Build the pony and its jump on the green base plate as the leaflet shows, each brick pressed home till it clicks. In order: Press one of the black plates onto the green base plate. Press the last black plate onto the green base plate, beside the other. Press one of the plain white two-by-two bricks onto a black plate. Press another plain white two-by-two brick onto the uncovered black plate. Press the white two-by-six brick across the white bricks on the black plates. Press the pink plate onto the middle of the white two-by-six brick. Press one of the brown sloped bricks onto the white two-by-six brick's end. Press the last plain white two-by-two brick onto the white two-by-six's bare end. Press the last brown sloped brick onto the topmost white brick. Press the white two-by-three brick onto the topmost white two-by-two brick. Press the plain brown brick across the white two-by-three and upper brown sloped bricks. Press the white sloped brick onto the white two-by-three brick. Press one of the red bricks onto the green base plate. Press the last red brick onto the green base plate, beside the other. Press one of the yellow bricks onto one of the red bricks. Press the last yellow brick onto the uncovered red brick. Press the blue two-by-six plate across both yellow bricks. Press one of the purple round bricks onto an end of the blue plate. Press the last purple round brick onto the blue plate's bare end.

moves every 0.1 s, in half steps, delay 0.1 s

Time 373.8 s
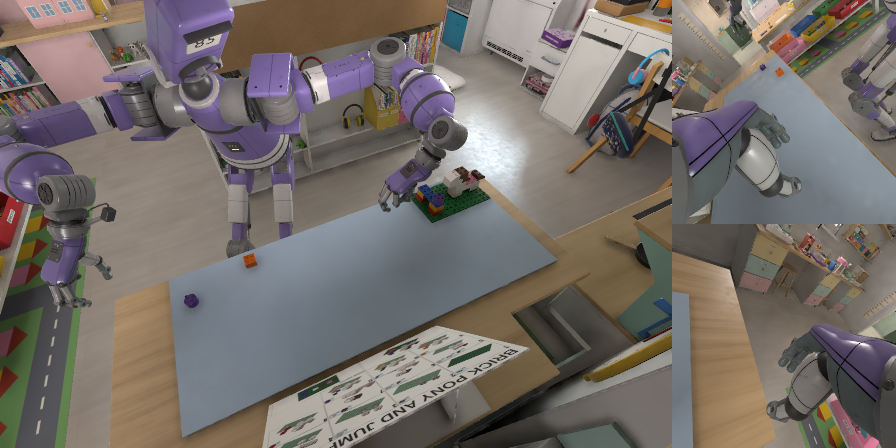C550 R359649331500600500468500405051t514514624i523580626m507580625r490540566e303595396 L529658397501600500592499539051t515486624i523420626m506420625r490460566e530595470

L399510455
L401510457499502501500
L401510457499504501500
L401510457
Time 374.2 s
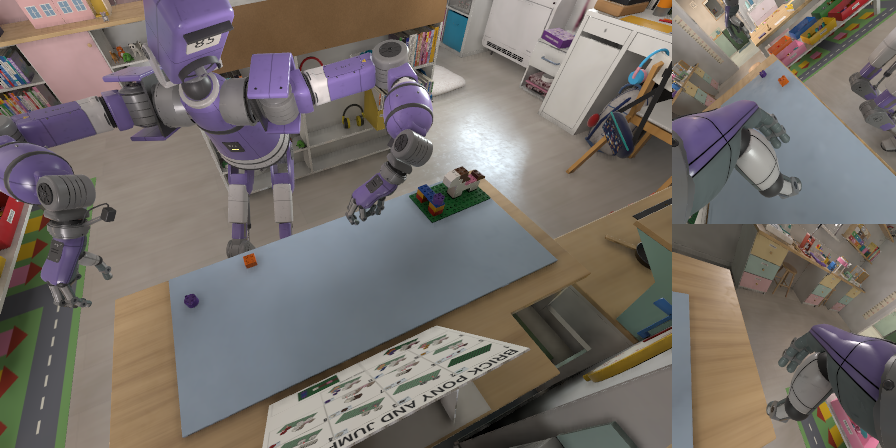C550 R359649331500600500468500405051t514514624i523580626m507580625r490540566e303595396 L508661388501600500593499537051t515486624i523420626m506420625r490460566e531596465

L401510457499502501500
L401510457499504501500
L401510457
L401510457499504501500
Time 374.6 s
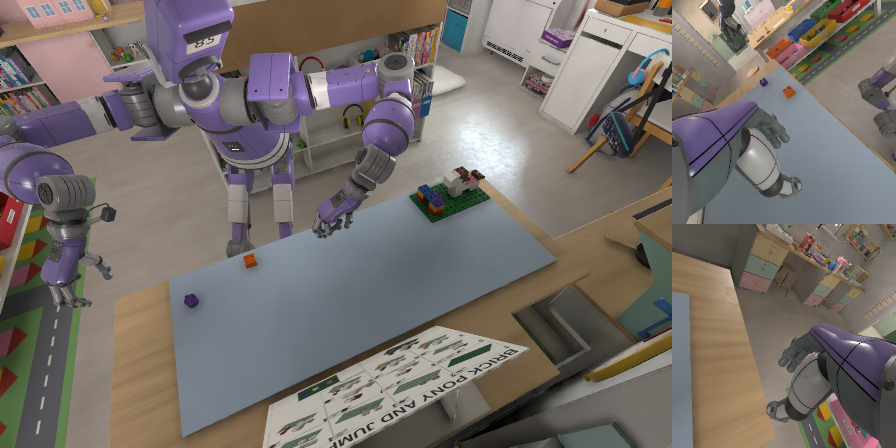C550 R359649331500600500468500405051t514514624i523580626m507580625r490540566e303595396 L486663378501600500594499534051t515486624i523420626m506420625r490460566e534600451

L402508458
L402508458500502500500
L401508457500504500500
L401510457e480544404
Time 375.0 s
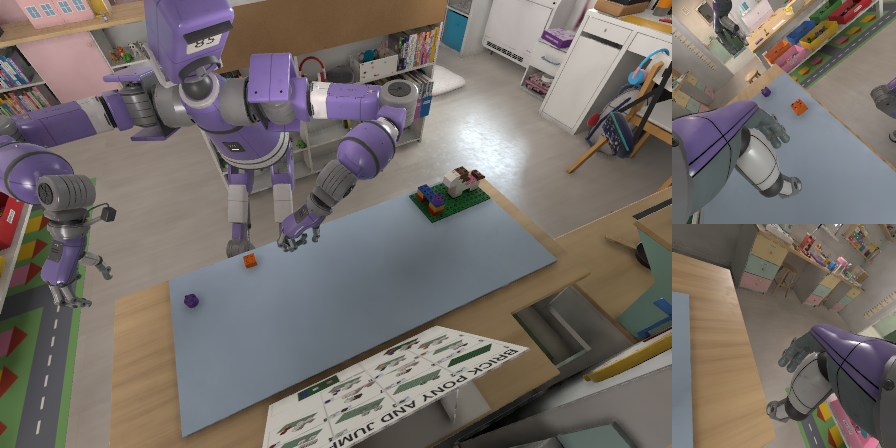C550 R359649331500600500468500405051t514514624i523580626m507580625r490540566e303595396 L464665369501600500595499532051t515486624i523420626m506420625r490460566e533610432

L404510457499502501500e470534403
L401508457499502501500
L402508458499504501500
L402508458
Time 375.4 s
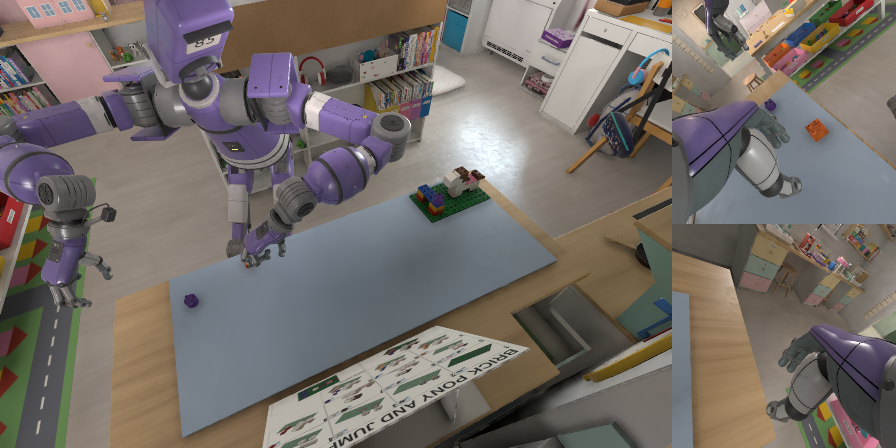C550 R359649331500600500468500405051t514514624i523580626m507580625r490540566e303595396 L443667360500600500596499530051t515486624i523420626m506420625r490460566e524618410

L404510459500502500500
L402510458500502500500
L402510458499502501500e428514425
L404510459499504501500
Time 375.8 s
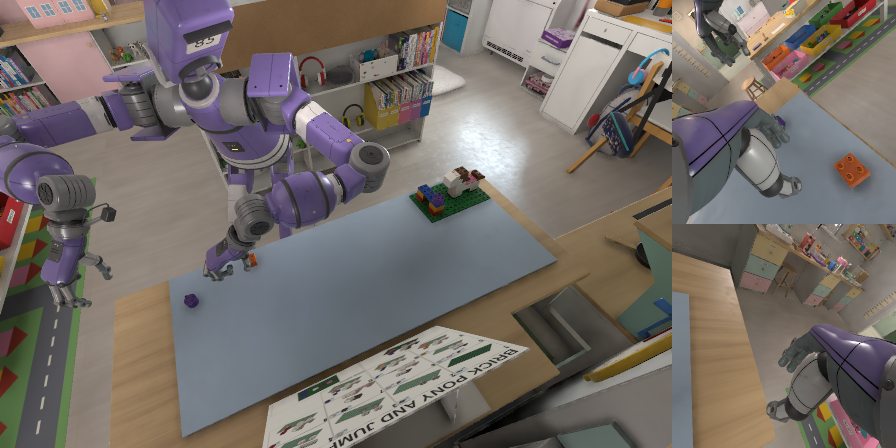C550 R359649331500600500468500405051t514514624i523580626m507580625r490540566e303595396 L421669350500600501596499528051t515486624i523420626m506420625r490460566e509624391

L407510459
L408510458
L422514466497502500500
L438520472
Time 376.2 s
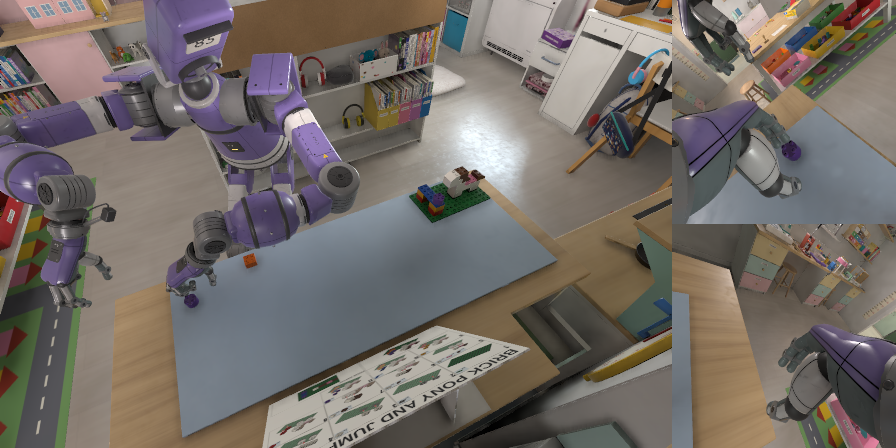C550 R359649331500600500468500405051t514514624i523580626m507580625r490540566e303595396 L401671342500600500597499526051t515486624i523420626m506420625r490460566e491627379

L464526483
L486526492500500500500
L497518497
hold
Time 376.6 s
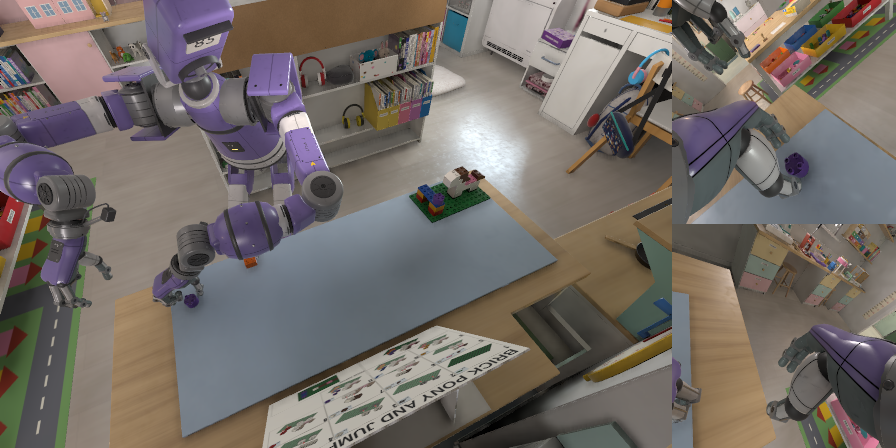C550 R360649331500600500468500405051t514514624i523580626m507580625r490540566e303595396 L396676340501600501597499526051t515486624i523420626m506420625r490460566e485629378

hold
hold
L500514503499500501500t500495501i500505500m500505500
L499528504499502501500
L500528503t500495500i500506499m500505500
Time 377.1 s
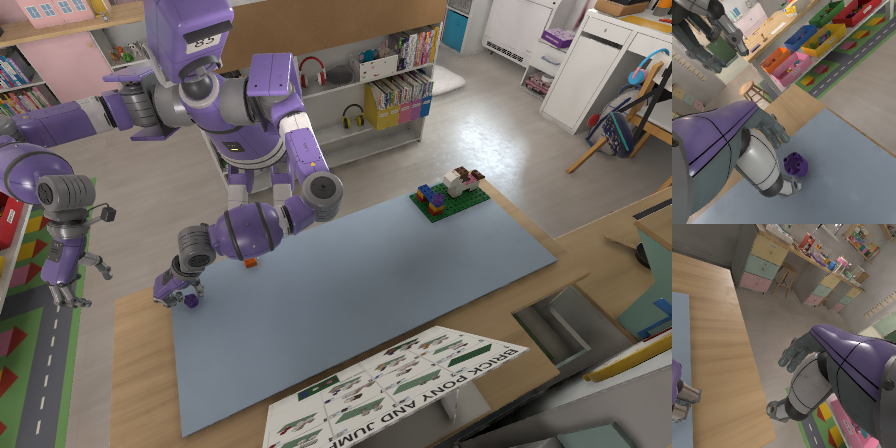C550 R359649331500600500468500405051t514514624i523580626m507580625r490540566e303595396 L396678340500600500597500525046t515484624i523423626m506423625r490460566e486631378

L500518500t500495500i500506500m500505500
L500512500t500495500i500506500m500505500
Li500505500m500505500
Lt500496500i500506500m500505500
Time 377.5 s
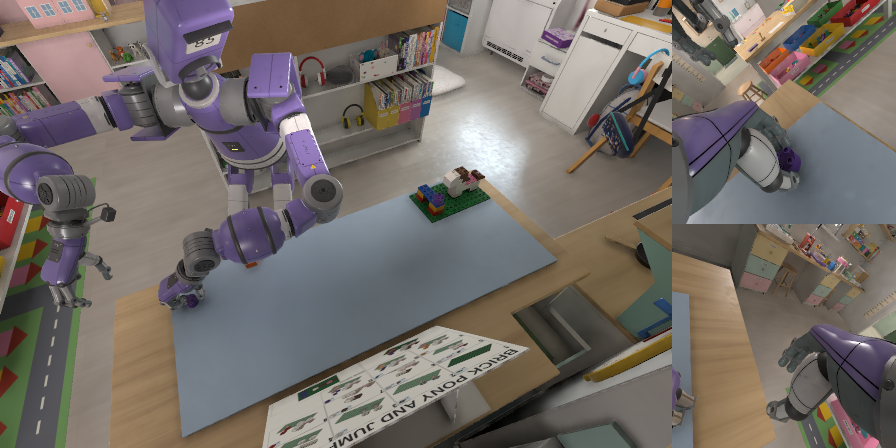C550 R359649331500600500468500405051t514514624i523580626m507580625r490540566e303595396 L396682340500600500597500525033t515478625i523430626m506429625r490460566e485633379

Lt500495500i500506500m500505500
Lt500495500i500506500m500505500
Lt500498500i500502500m500501500
Lt501489497i499505498m500504498r500500499
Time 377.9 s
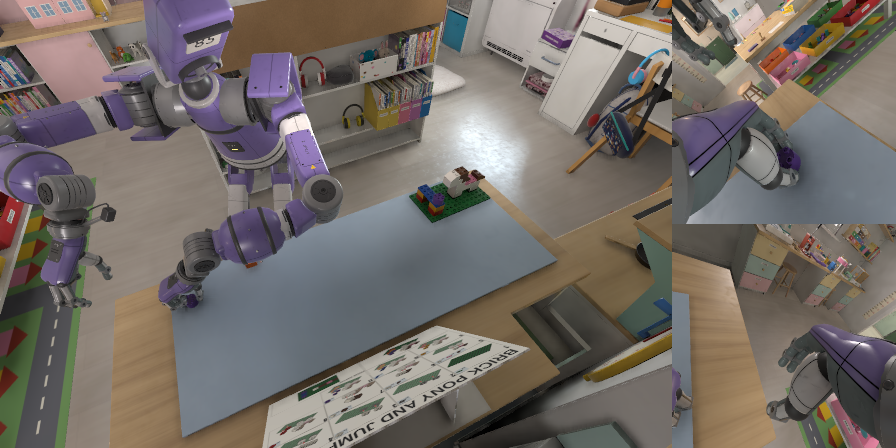C550 R359649331500600500468500405051t514514624i523580626m507580625r490540566e303595396 L396682340500600500597500525027t515476625i524435626m506434626r490460566e485632379

Lt502479494i499510497m499509496r500500497
Lt502473491i498513496m499512495
Lr500500497
L500496500t502474491i498515495m500513495r500500497
